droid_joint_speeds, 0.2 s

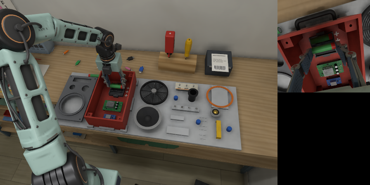R joints -32 42 -39 105 36 46 -25, 515 20 79, 0 0 -100, -2 -100 0, 64. Torso joints 396. Base. Camera -47 -259 862, 55 17 -82, 17 -98 -9

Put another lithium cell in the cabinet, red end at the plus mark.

[0.04, 0.06, 0.06, 0.00, 0.05, -0.07, -0.03, 0.58, 0.000, 0.000, 0.000, 0.00]
